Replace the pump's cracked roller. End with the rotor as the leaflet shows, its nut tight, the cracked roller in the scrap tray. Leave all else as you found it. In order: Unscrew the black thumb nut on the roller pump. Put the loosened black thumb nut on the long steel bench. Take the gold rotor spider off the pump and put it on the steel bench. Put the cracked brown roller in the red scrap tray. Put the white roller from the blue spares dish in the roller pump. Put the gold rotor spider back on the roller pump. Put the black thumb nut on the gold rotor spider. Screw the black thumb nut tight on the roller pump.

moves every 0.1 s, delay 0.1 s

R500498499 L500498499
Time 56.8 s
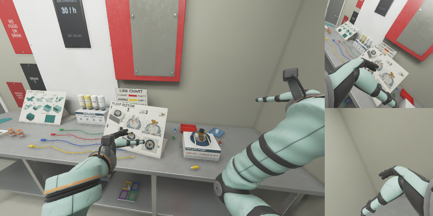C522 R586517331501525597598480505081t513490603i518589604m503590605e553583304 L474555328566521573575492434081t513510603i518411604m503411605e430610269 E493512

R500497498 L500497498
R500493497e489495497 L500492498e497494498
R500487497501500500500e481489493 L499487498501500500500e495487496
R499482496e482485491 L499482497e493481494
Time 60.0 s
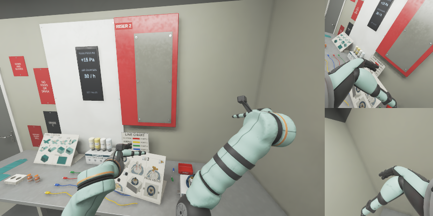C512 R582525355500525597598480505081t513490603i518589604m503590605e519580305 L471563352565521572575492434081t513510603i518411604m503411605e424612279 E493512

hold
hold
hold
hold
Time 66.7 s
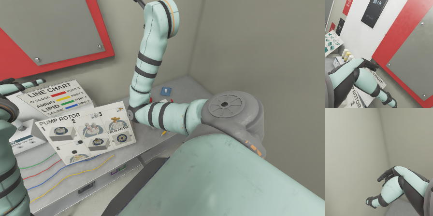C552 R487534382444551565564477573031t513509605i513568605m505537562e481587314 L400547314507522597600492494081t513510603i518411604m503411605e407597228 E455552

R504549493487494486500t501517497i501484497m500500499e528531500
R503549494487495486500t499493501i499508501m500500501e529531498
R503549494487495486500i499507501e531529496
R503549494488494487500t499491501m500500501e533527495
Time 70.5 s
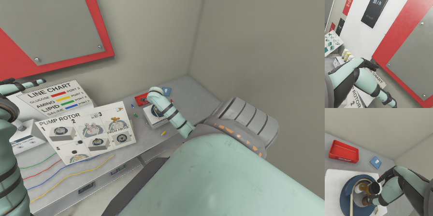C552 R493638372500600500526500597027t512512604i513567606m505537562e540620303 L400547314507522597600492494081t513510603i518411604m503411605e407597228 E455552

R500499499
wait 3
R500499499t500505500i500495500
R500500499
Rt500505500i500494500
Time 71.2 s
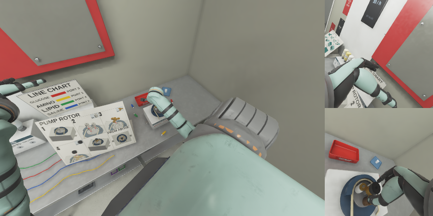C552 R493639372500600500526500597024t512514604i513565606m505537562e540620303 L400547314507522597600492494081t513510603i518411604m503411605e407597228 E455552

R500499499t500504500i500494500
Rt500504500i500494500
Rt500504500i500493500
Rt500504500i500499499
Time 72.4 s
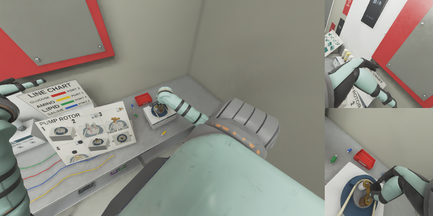C552 R492639372500600500455500589012t514522604i514556605m505537557e566610314 L400547314507521597600492494081t513510603i518411604m503411605e407597228 E455552

R501498499500467501500t504539478
R501497500500481501500m500500498
Rm500500498
hold
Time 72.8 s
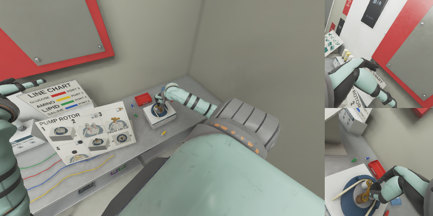C552 R492639372500600500429500571011t516523604i512556605m506537555e573603319 L400547314507522597600492494081t513510603i518411604m503411605e407597228 E455552

hold
R501498500500493500500t500522492i504477491
R501498499500485500500t500499500i500499500m500500501
R501498499500475500500i500501500
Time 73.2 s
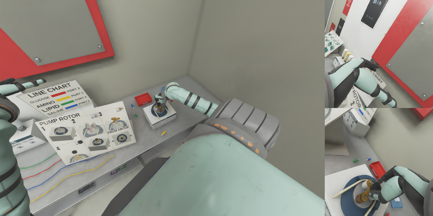C552 R492639372500600500422500562013t516522604i512557605m506537554e574600321 L400547314507522597600492494081t513510603i518411604m503411605e407597228 E455552

R501498499500464500500e506478520
R501498499500455500500
R500498500500449500500t496503500i501497499m500500508e488484525
R499497500500447500500t497510498i502488497m500500506
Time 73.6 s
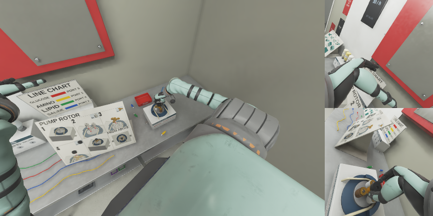C552 R492639372501600500400501502014t516521604i512559605m506536556e573592330 L399547314507522597600492494081t513510603i518411604m503411605e407597228 E455552

R499497498499447501500t499517496i503481495m500500502
R500497498499447501500t500521494i503479494m500500497
R499497499500446500500t501520494
R499497499500447499500t502520493m500500497
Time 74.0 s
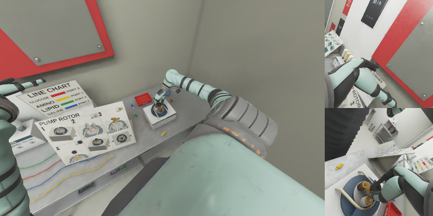C552 R492639372499600500430500429012t514522604i512557605m506536557e559587341 L400547314507522597600492494081t513510603i518411604m503411605e407597228 E455552

R499497498500447499500t501519494i503481494m500500497
R499497498500446499500t501518494i503482494
R500497498500446499500t501517495i503484495m500500498
R500497498501447500500t500515496i502486496m500501498
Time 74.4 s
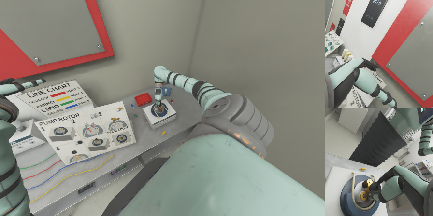C552 R493639371500600499503499400012t515522604i512557605m506536554e541583347 L400547314507522597600492494081t513510603i518411604m503411605e407597228 E455552

R499497498501447500500t500514496i502487496e473484509
R500497498501447499500t500513496i502488496e479478511
R500497499501446499500i502488497e485479509
R500497499501447499500t499515496i502487497e491482508
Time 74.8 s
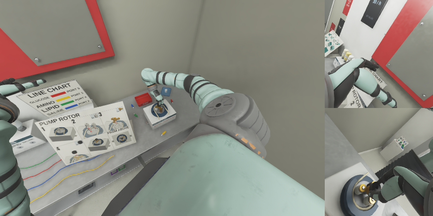C552 R492639372500600500575500434013t516522604i512557605m506537553e533575351 L400548314507522597600492494081t513510603i518411604m503411605e407597228 E455552

R500497499500449499500t499519494i503482494e498487505
R500497499500457500500t500519494i503480494e503493503
R501497498500468500500i503481494
R501497498500482500500
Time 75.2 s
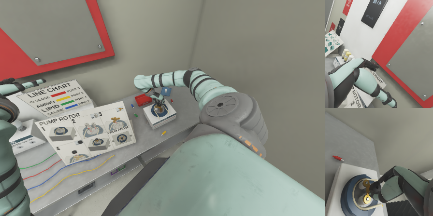C552 R493639372500600500600500494012t516523604i512557605m506537553e535572352 L400547314507522597600492494081t513510603i518411604m503411605e407597228 E455552

R500497499500493500500t500517495i503483495
Rt499513496i502487496
Rt499510497i502490497
Rt499508498i501492498
Rt499506499i501494499
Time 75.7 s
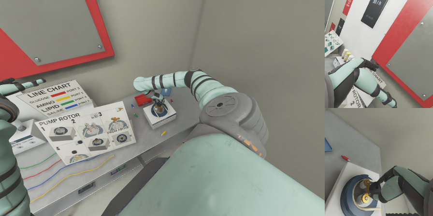C552 R493639372500600500600500500013t515522604i512558605m506537553e535572352 L400547314507522597600492494081t513510603i518411604m503411605e407597228 E455552

Rt499508498i501492498
Rt500509498i502491498
Rt500510498i501490498
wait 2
R500497498
hold
Rt500508498i501492498
Rt500507498i501493498
Rm500500501
R500497498500503500500t500503499i500496499
R500497498500510500500t500501500i500500501m500500499
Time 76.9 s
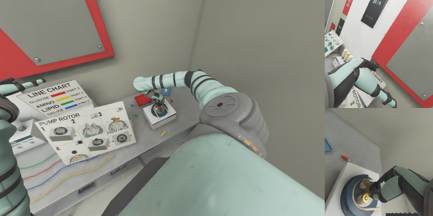C552 R493639371500600500600500499013t516522605i512558605m506537553e535572352 L400547314507522597600492494081t513510603i518411604m503411605e407597228 E455552

R500497499500519500500t500499500i500501500m500500499
R500497498500530500500t500499500i500502500
R500498498501539500500t500498500i500502500
R500498499501546500500t500498500i500503500
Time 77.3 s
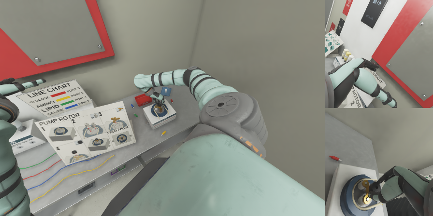C552 R492638372500600500593500463016t515520605i512560606m506537553e532569353 L400547314507522597600492494081t513510603i518411604m503411605e407597228 E455552

R501498499500550500500t499495500i500504500m500499504
R501498499500551500500i501502500m500499506
R501498499500551501500t498497500m500499506
R501498499500551501500t498500500m500500505
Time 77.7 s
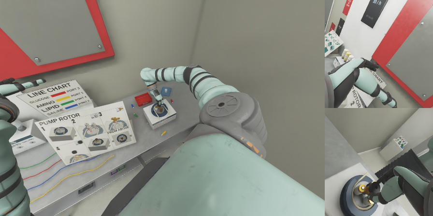C552 R492638371501600500542500409022t514516605i512564606m506536557e536568353 L400547314507522597600492494081t513510603i518411604m503411605e407597228 E455552

R501498499500551501500m499500504
R501498498500550501500
R500498498500550501500
R500499498500551501500
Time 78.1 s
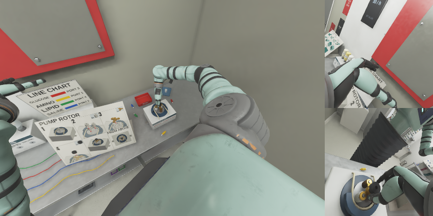C552 R492638372501600500466500406021t513516605i513563606m505536562e551567352 L400547314507522597600492494081t513510603i518411604m503411605e407597228 E455552

R501499498500551501500e540487491
R501498498500551501500
R501498498501551501500
R501499498501551500500
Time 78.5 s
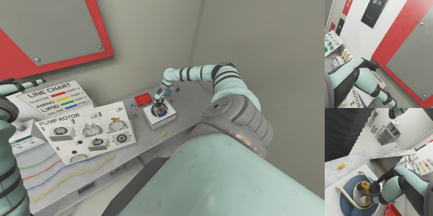C552 R492639372501600499409501458021t513516605i513563606m505536562e567560348 L400547314507522597600492494081t513510603i518411604m503411605e407597228 E455552

R500499498501545501500
R499497497501534502500
R499497496500526501500
R499498495500524501500
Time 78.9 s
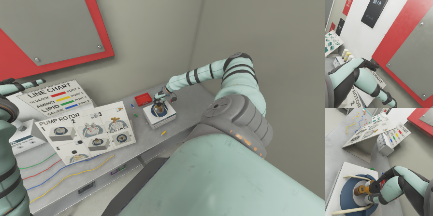C552 R492639372501600500402501519021t513516605i513563606m505536562e570551348 L399547314507522597600492494081t513510603i518411604m503411605e407597228 E455552

R499499496500529500500e514521490
R500499498500539500500e514535487
R501497500501547500500
R500497500502551500500
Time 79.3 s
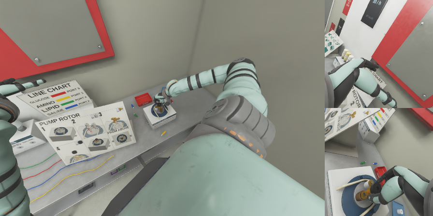C552 R492639371501600498424502565021t513516605i513563606m505536562e575562344 L400547314507522597600492494081t513510603i518411604m503411605e407597228 E455552

R499498499502552500500
R499498499501552500500
R499498498501548499500
R500499498501540498500e471529500
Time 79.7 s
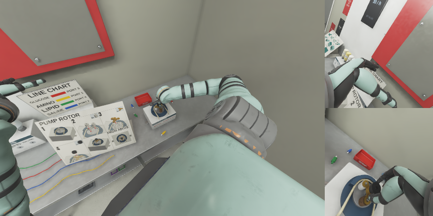C552 R492638372498600499491501600021t512516605i513563606m505536562e566579343 L399547314507522597600492494081t513510603i518411604m503411605e407597228 E455552

R500499498501529498500
R500499497500514499500
hold
R501498498500500499500
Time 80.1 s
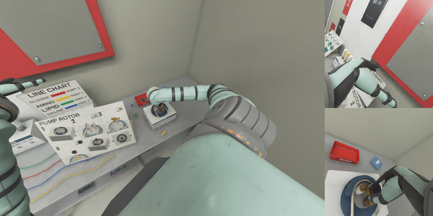C552 R492638372499600500526500597021t512516605i513563606m505536562e561584342 L400547314507522597600492494081t513510603i518411604m503411605e407596228 E455552

hold
R500499498500499499500t500505500i499494500
R499499498500497500500
R499498498500492500500t500505500i500493500
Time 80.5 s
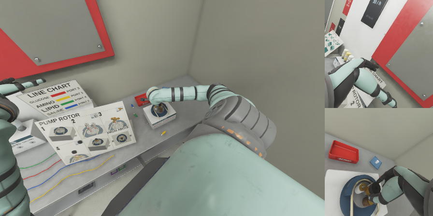C552 R492638372500600500525500597018t513518605i513561606m505536562e561584342 L400547314507522597600492494081t513510603i518411604m503411605e407596228 E455552

R501498498500484500500t501504499i501494499
R501498499500475500500t501511497i502487496m500501499
R500498499500463500500t501518495i503481494m501500497
R500498498500454500500t501519494i503480493
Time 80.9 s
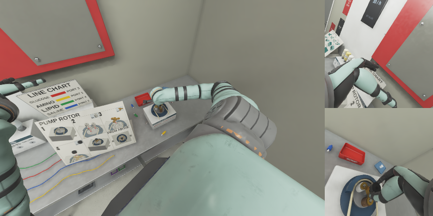C552 R492638372500600500495500600013t514521604i513557605m505536561e568576343 L400547314507522597600492494081t513510603i518411604m503411605e407597228 E455552

R500498498500448501500t501520494m500500497e523460502
R500498498499448501500m500500497
R500498498499452500500i503480493
R500498498499455501500m500500497e494466510
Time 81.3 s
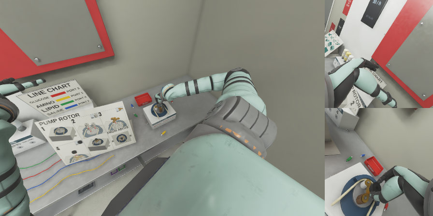C552 R492639371501600500427501568012t513522604i513557605m505536557e574561345 L399547314507522597600492494081t513510603i518411604m503411605e406597228 E455552

R500498498499462501500
R500497499500471501500t503518494m500500498
R501498500500475501500i502481493m500501498
R500498499501475500500
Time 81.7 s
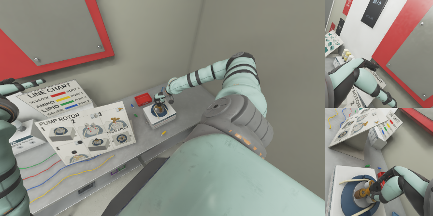C552 R492639372500600500402500522012t513522604i514557605m505536555e570551348 L399547314507522597600492494081t513510603i518411604m503411605e407597228 E455552

R500498499500468499500e499522498
R500498499499456500500
R500498498499448501500
R499498498500446501500
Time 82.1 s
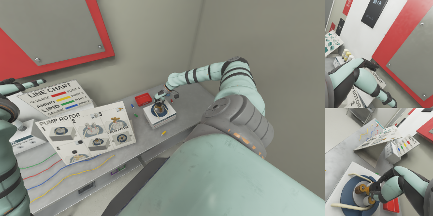C552 R492639372500600500406500467012t515522604i513557605m505537553e566562349 L400547314507522597600492494081t513510603i518411604m503411605e407597228 E455552

R499497498500446500500
R500497498500445499500e455512511
R500498498500445499500t499519494i503480494m500500499
R500497498501445499500
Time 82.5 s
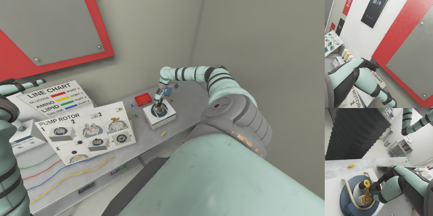C552 R492639371499600499460499408012t515522604i513557605m505537553e548568352 L399548314507522597600492494081t513510603i518411604m503411605e407597228 E455552

R500497498501445499500
R500498498501445499500t498518495i503481494
R500498498501445499500t498515496i503485495
R499497498501445499500t497512497i502488496e478497501
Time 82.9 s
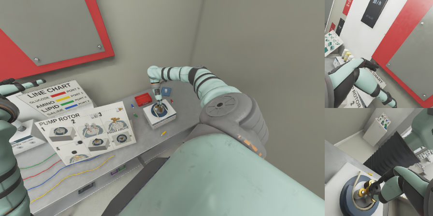C552 R493639371499600499541500409013t514522604i512556605m505537552e535569353 L400547314507522597600492494081t513510603i518411604m503411605e407597228 E455552

R499498498501445499500t498509497i502490497
R500498499501446499500
R500497498501451499500t498514496i502486496
R499497498501459499500t499519495i503481494
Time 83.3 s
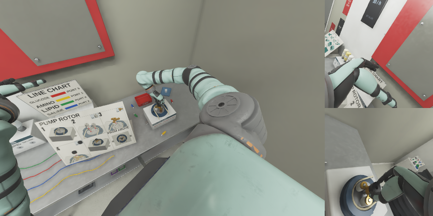C552 R493639371500600499594500467013t514521604i513557605m505537552e533570353 L400548314507522597600492494081t513510603i518411604m503411605e407597228 E455552

R499498499501472500500t499520494i503480493
R500497498502487500500
R500497498
hold
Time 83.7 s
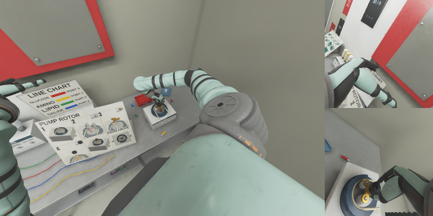C552 R493639371500600500600500500012t514522604i513557605m505537552e535571352 L400548314507522597600492494081t513510603i518411604m503411605e407597228 E455552

hold
R500497499501507500500t499510497i501489497
R500498499501515500500t500501500i500499500
R500498498500525500500t501499500i500501500
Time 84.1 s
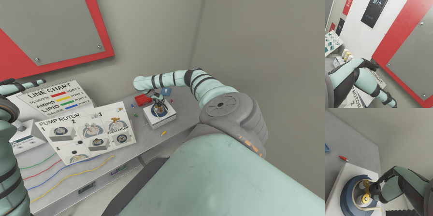C552 R493639372500600500599500489013t512522604i513557605m505537552e534570353 L400548314507522597600492494081t513510603i518411604m503411605e407597228 E455552

R500497498500534500500t501499500i500502500
R500498499500543500500t501498500i500502500
R500498499500549500500t501498500i500502500
R500498499501550500500t501497500i500503500
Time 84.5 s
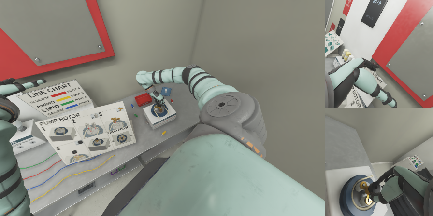C552 R492638371500600500573500432018t513519604i513560606m505537552e532568354 L400548314507522597600492494081t513510603i518411604m503411605e407597228 E455552

R501498499500550500500t501497500i500502500
R502498499500551500500t500498500m500499505
R501498499500551500500t499499500m500500506
R501498499500551501500m500501506
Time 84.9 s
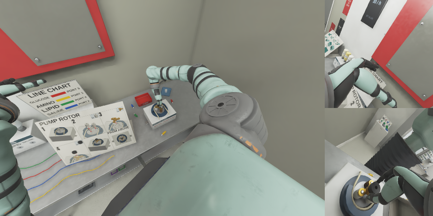C552 R492638372501600500504500400020t514516604i513562606m505537556e540567353 L400548314507522597600492494081t513510603i518411604m503411605e407597228 E455552

R501498498500551501500m500500505
R501499498500551500500m500499504
R501499498500551501500m500499503e541489492
R501498498501551501500
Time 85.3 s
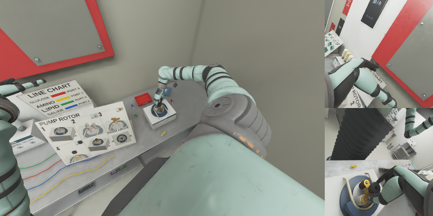C552 R492638372501600499432500427020t513516604i513562606m505536561e558564351 L400547314507522597600492494081t513510603i518411604m503411605e407597228 E455552

R501498498501551501500
R501498498501551501500
R501499498501549500500
R500498498501539501500e504473501
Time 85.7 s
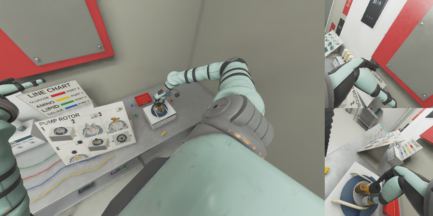C552 R493639372502600500400502495020t513516604i513562606m505536562e569555348 L399547314507521597600492494081t513510603i518411604m503411605e406597228 E455552

R499497497501529502500
R499498496500524501500
R499498495499523501500e509513494
R499499496500531500500e517529488
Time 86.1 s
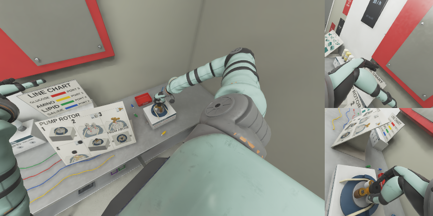C552 R492639371500600499406501535020t513516604i513562606m505536562e572551348 L400548314507522597600492494081t513510603i518411604m503411605e407597228 E455552

R501499499501542500500
R501497501502549500500
R499496500502551500500
R498498499501552500500
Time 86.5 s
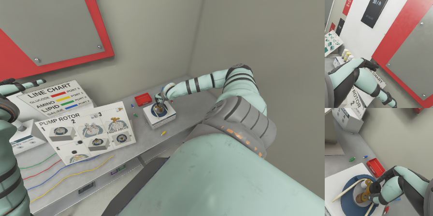C552 R492638372500600499451500587020t513516604i513562606m505536562e572566344 L399547314507522597600492494081t513510603i518411604m503411605e406597228 E455552

R499499499501552500500
R500498498501546499500e471532501
R500498497500537498500
R500499498500524498500
